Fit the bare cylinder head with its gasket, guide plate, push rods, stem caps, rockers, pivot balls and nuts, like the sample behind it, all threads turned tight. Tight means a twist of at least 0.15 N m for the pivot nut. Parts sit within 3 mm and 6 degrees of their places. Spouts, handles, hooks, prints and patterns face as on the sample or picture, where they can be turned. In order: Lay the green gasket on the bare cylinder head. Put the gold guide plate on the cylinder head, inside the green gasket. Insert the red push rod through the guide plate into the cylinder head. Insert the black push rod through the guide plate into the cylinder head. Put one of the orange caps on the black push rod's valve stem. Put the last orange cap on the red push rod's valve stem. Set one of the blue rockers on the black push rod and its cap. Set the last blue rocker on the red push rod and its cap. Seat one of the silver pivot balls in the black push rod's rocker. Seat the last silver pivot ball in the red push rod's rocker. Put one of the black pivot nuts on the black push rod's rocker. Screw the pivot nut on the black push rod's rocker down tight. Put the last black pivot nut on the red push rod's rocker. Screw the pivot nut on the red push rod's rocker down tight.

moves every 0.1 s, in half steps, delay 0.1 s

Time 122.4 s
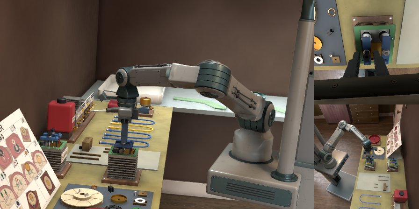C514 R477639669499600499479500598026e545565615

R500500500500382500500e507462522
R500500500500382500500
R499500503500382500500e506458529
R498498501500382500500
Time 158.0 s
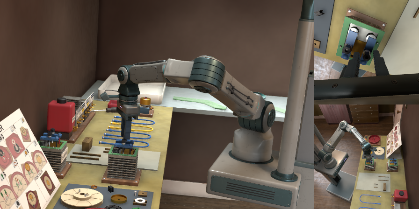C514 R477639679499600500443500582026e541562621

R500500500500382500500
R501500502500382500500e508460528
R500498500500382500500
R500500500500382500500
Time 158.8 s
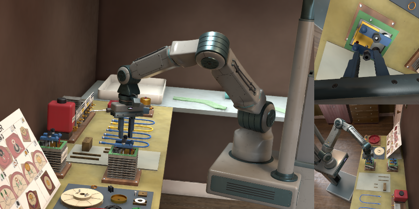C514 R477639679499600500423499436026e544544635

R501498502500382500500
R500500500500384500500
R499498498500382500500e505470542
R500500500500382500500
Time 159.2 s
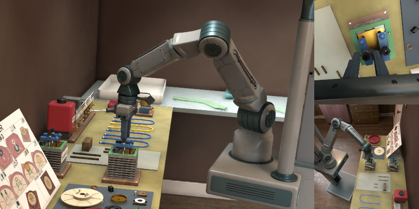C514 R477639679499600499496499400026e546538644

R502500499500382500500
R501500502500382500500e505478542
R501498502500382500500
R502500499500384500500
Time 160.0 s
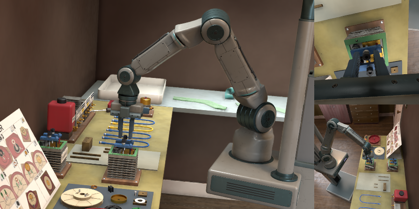C514 R477639679499600500600501501026e547530661

hold
hold
hold
R500500500500500500483
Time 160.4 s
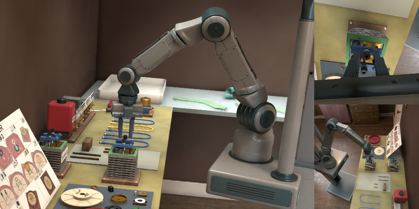C514 R477639679499600500598501519026e547530662

hold
hold
hold
R500500500500502500496
R500500500500502500504
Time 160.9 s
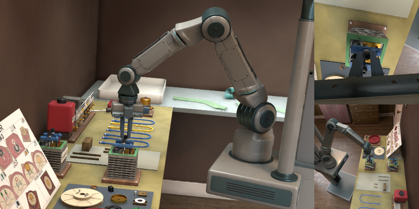C514 R477639679499600500598501519013e547530662

hold
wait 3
R500500500500536500500e499504484
R500500500500574500500
R500500500500602500500
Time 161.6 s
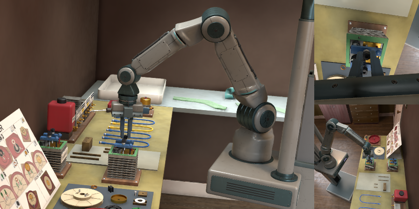C514 R477639679499600500600501502013e547530659

R500500500500612500500e499516461
R500500500500616500500
R500500500501616502500e496520453
R502500499501618502500
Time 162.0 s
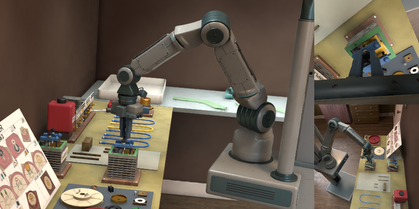C514 R477639679499600499572500430013e546534651

R502500499500618500500
R502500499500618500500e495530454
R502500499500618500500
R502500499500618500500e493536450
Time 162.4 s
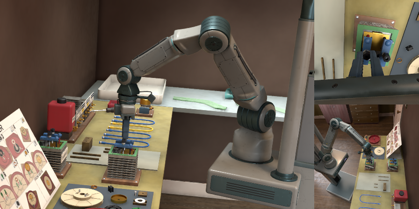C514 R477639680499600500507500400013e546537644

R502500499500618500500
R502500499500618500500
R501500497500618500500e491540456
R501500497500616500500
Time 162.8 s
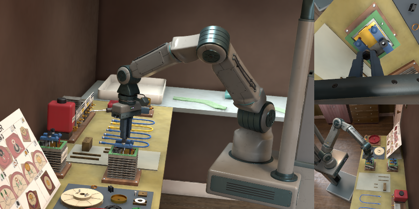C514 R477639680499600500424499436013e544547633

R501500497500616500500e491546459
R501500497500618500500
R501500497500618500500e492546465
R501500497500618500500
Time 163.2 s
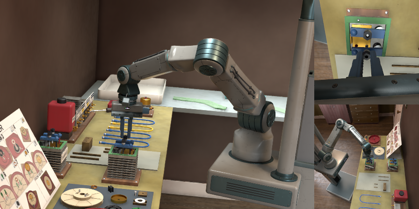C514 R477639680499600500400499502013e542553627

R501500497500618500500e491544470
R501500497500618500500
R499498498500618500500e490546473
R499498498500618500500
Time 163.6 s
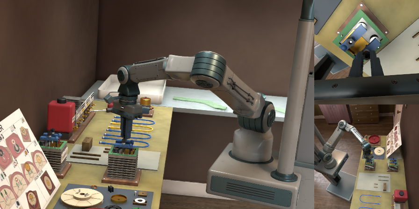C514 R478639680499600500443500582013e540565620

R499498498500616500500
R499498498500608500500e494538483
R499498498500594500500
R499498498500558500500
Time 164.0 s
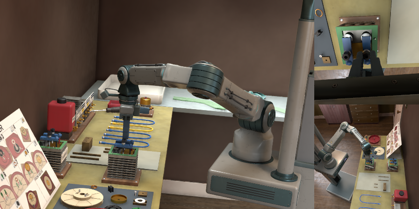C514 R478639679499600500509501600013e539571617

R499498498500524500513
hold
hold
hold
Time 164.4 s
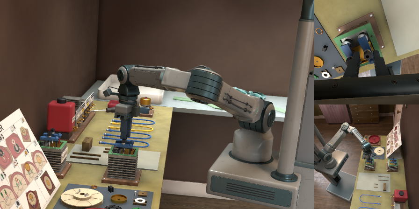C514 R477639679499600500535501594026e538573616

R501502502500494500500
R501502502500464500500
R501500502500428500500e504480507
R501498502500402500500
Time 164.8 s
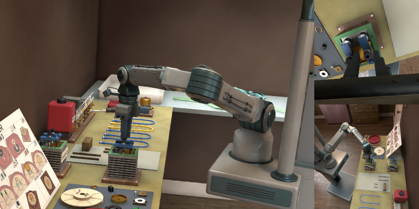C514 R478639679499600500519501598026e539571617

R501500502500390500500e507466515
R498500501500384500500
R498500501500382500500
R500498500500382500500e510456524
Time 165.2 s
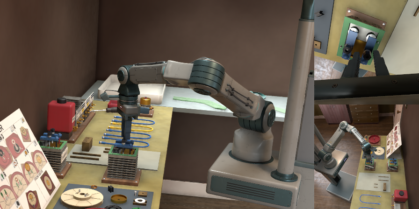C514 R478639679499600500454500589026e540565619

R501498502500382500500
R500500500500382500500e510460527
R498500501500382500500
R500500500500382500500e509460532
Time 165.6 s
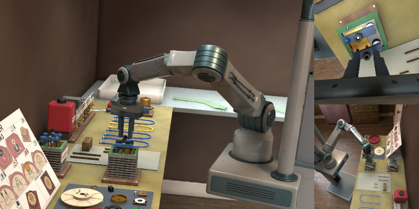C514 R477639679499600500401499515026e542554626

R500498500500382500500
R500500500500382500500e509460537
R500500500500382500500
R500500500500382500500e507464541
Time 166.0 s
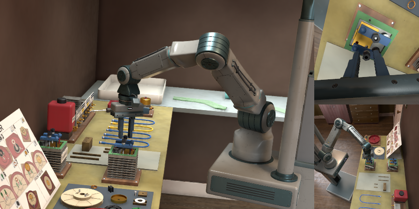C514 R477639679499600500422499437026e544545634

R500498500500382500500
R500498500500382500500
R500498500500382500500e506470543
R500500500500382500500
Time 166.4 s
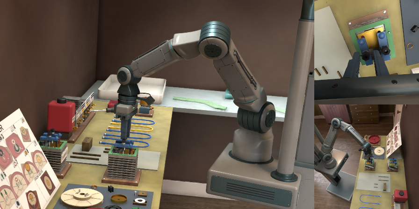C514 R477639679499600500485500401026e546539642

R502500499502382499500
R500500500500384500500e505476542
R501500502500384500500
R500500500500382500500
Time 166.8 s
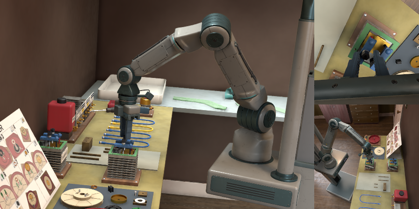C514 R477639679499600500570501429026e547533652

R502498499500384500500e503484538
R500498500500392500500
R502500499500408500500
R500500500500444500500
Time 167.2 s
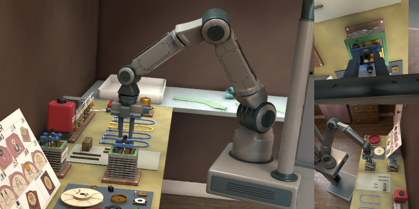C514 R477639679499600500600501492026e547531658

R501500502500478500500
hold
hold
R501500502500502500483
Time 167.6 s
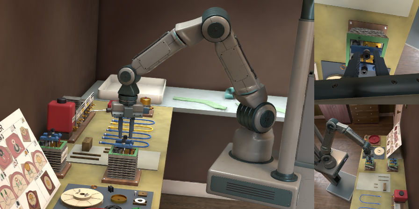C514 R477639679499600500599501517026e547530661

hold
hold
hold
R500500500500500500496
R500500500500500500504
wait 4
R500500500500536500500
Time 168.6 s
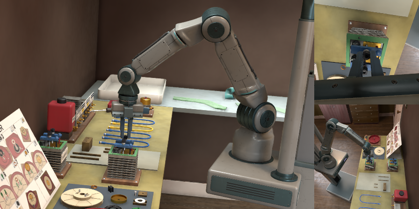C514 R477639679499600500599501516013e547530661

R500500500500576500500e498510471
R500500500500602500500
R500500500500612500500
R500500500500616500500e497520457
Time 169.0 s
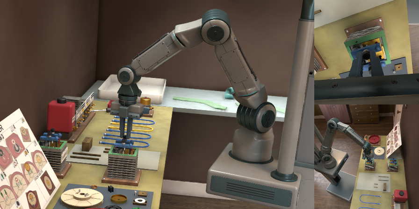C514 R477639679499600500589501454013e547532655

R502500499500618500500
R502500499500618500500e496524453
R502500499500618500500
R502500499500618500500e494528452
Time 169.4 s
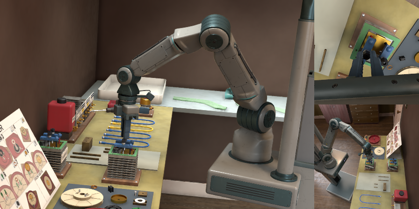C514 R477639679499600500526500403013e546537646

R502500499500618500500
R502500499500618500500e494534452
R502500499500616500500
R502500499500616500500e492540453
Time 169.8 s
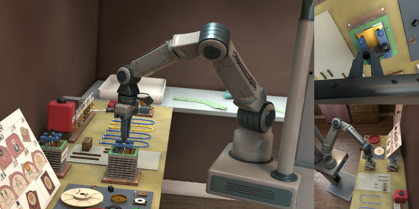C514 R477639680499600500446499416013e544543637

R501500497500618500500
R501500497500618500500e492544458
R501500497500618500500
R501498497500618500500e493544462
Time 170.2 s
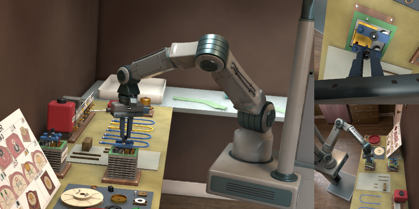C514 R477639680499600500401499484013e543552628

R501498497500618500500
R501498497500618500500e490546466
R501498497500618500500
R500498496500618500500
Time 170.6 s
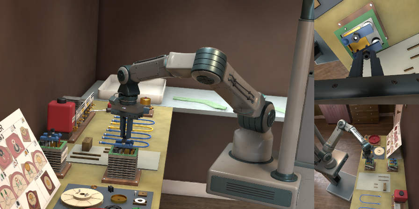C514 R478639680499600500416499554013e541558623

R500498496500618500500e491544475
R498498497500618500500
R499498498500616500500e490544480
R499498498500608500500
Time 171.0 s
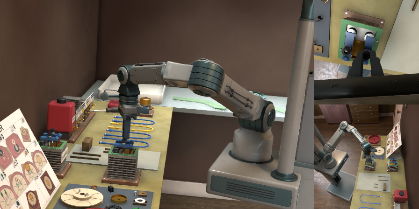C514 R478639679499600500493500600013e539569617

R499498498500594500500
R499498498500558500500
R499498498500524500513
hold
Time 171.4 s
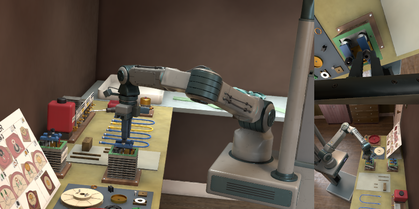C514 R478639679499600500537501593015e538573616

hold
hold
R501500502500492500500e499506498
R501500502500464500500
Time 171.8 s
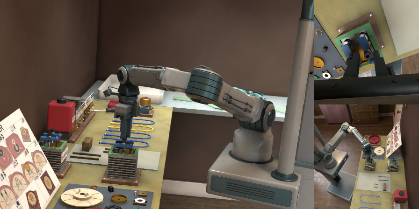C514 R478639679499600500535501594026e538573616

R501500502500430500500
R501500502500402500500e508466514
R500500500500388500500
R498500501500384500500e509460518
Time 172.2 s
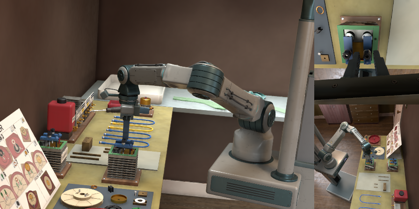C514 R478639679499600500475500597026e540568618

R498500501500382500500
R501500502500382500500e508460521
R500500500500382500500
R500500500500382500500e508460528
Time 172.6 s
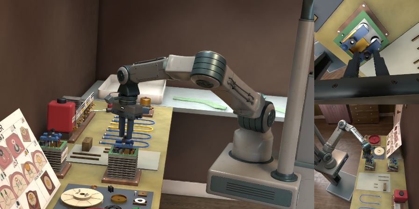C514 R478639679499600500417499555026e541561621

R498500501500382500500
R500498500500382500500e509458532
R500498500500382500500
R500500500500384500500e509460537
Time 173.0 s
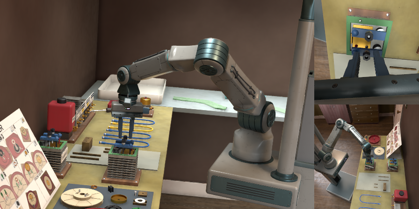C514 R477639679499600500406499465026e543550629

R500500500500384500500
R500500500500392500500e506466536
R500498500500408500500
R500500500500446500500
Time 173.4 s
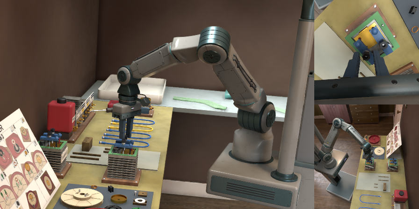C514 R477639679499600500455499411026e545543637

R500500500500480500500
hold
hold
R500500500500500500483
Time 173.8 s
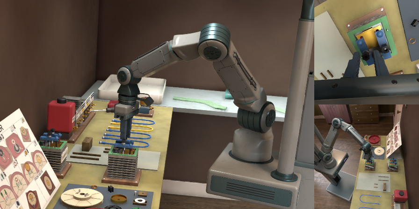C514 R477639679499600500463499407026e545542638

hold
hold
hold
hold
R499500498500500500496
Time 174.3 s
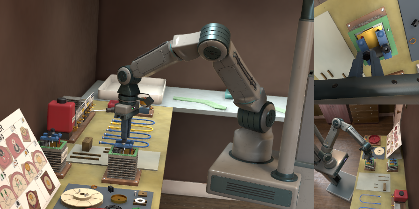C514 R477639680499600500464500407013e545542638

R499500498500500500504
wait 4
R499500498500526500500
R499500498500554500500e495520477
R499500498500580500500
R499500498500596500500e493536462
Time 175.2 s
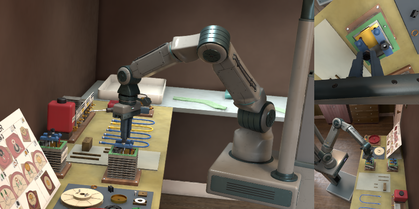C514 R477639680499600500436499423013e544545635

R499500498500606500500
R499500498500608500500e491540463
R500498500500608500500
R500498500500608500500e490542466
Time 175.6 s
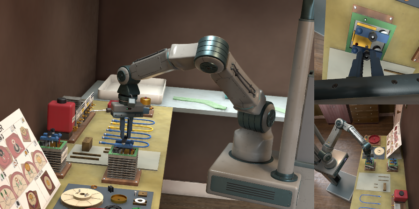C514 R477639679499600500402499478013e543550629

R500498500500608500500
R502498499500606500500e491544470
R502498499500606500500
R502498499500604500500
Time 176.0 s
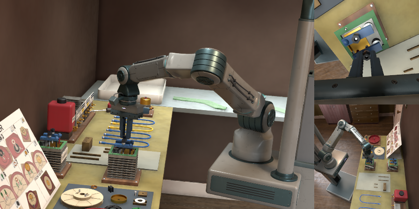C514 R477639679499600500419500559013e541561622

R502498499500590500500e494534480
R502498499500576500500
R502498499500566500500
R502498499500562500500
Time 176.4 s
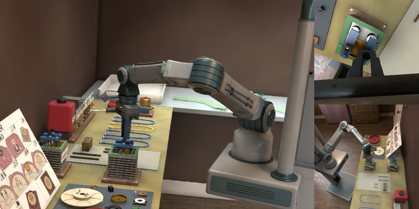C514 R477639679499600499464500593013e539567618

R502498499500556500500
R502498499500548500500e498520489
R502498499500530500500
hold
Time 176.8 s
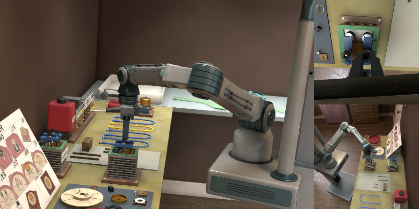C514 R477639679499600500494500600013e539570617

hold
R502498499500508500500
R502498499500516500500
R502498499500534500500
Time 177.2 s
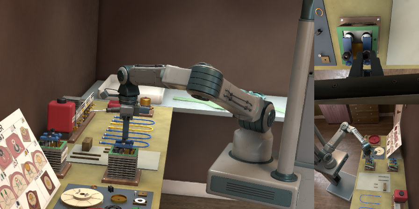C514 R477639679499600500501500600013e539571617

R502498499500550500500
R502498499500556500500
R501498497500550500500e497520492
R502498496500532500500
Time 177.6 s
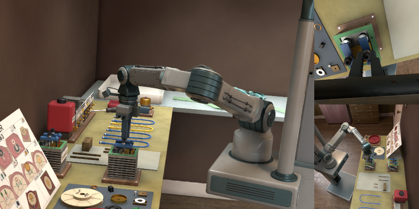C514 R477639679499600500534501594013e538574616

hold
hold
R502498499499502498513
hold
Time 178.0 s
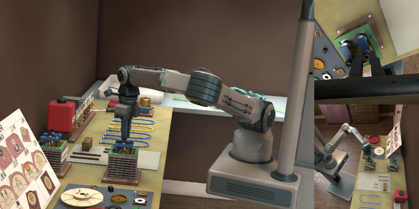C514 R477639679499600500539500592013e538575615

R502498499
hold
R500500500500494500500
R501500502500464500500
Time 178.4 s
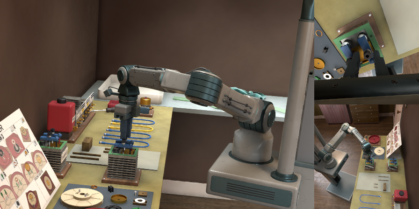C514 R478639679499600500538500592026e538574615

R501500502500430500500e504478507
R501500502500404500500
R500502500500392500500e507464515
R500500500500396500500
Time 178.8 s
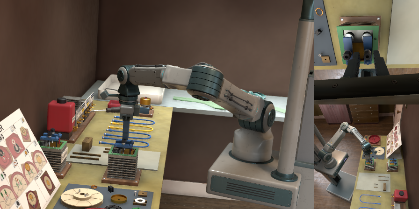C514 R478639679499600500479500598026e539568617

R500498500500410500500e507470515
R500498500500444500500
hold
R499500503
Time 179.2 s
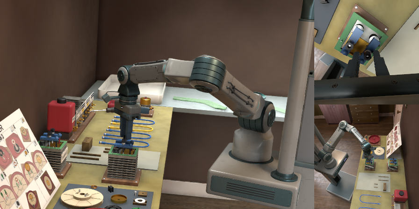C514 R478639679499600500440499580026e540564619

hold
R500500500500500500483
hold
hold
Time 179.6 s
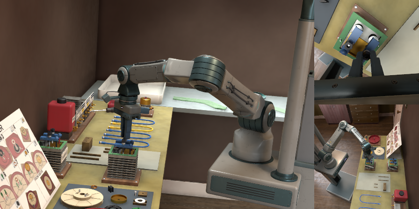C514 R477639679499600500440499580013e540564620

hold
R502500499500500500495
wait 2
R502500499500506500500
R502500499500516500500
R502500499500536500500
R502500499500554500500
R502500499500558500500e495524489
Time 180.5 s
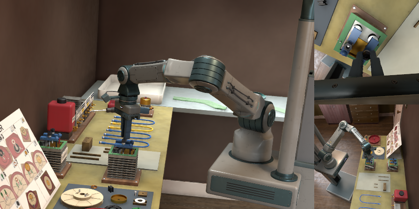C514 R477639679499600500452499588013e540566619

R502500499500552500500
R502500499500534500504
hold
hold
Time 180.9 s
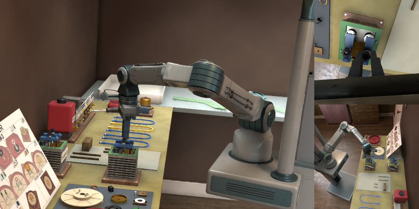C514 R477639679499600500477499597014e539568618

hold
hold
R502500499499504498511
hold
